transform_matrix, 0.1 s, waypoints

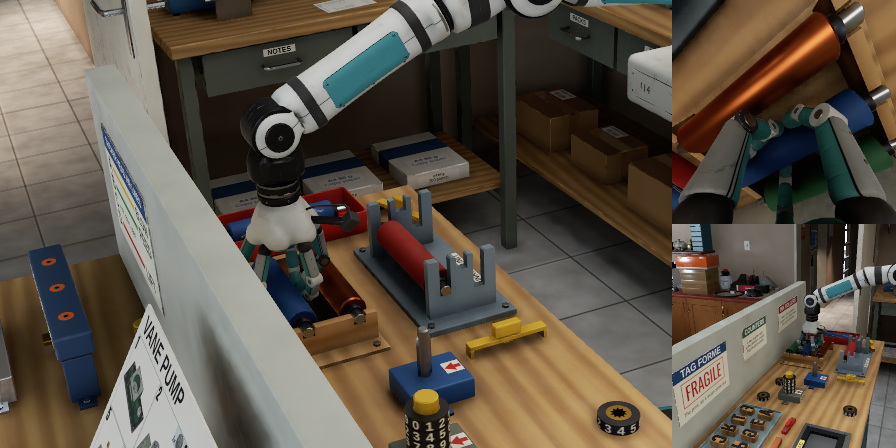R 788 3 47, 0 0 -100, 100 0 0, 57, tips 0 -14 143, 18 -14 143, 26 40 146, -26 40 146, -20 -14 143. Base. Camera 1151 1349 844, -28 -85 -45, -93 35 -8
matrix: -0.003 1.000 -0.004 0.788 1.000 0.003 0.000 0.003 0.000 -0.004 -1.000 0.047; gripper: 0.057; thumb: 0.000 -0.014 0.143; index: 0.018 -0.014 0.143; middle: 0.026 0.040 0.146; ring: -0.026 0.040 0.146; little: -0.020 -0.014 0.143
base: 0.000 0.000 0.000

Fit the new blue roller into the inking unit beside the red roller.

matrix: -0.004 1.000 0.003 0.790 1.000 0.004 0.006 0.003 0.006 0.003 -1.000 0.049; gripper: 0.043; thumb: 0.000 -0.005 0.137; index: 0.011 -0.001 0.138; middle: 0.012 0.017 0.138; ring: -0.012 0.016 0.137; little: -0.013 0.000 0.138
base: -0.001 0.000 0.000
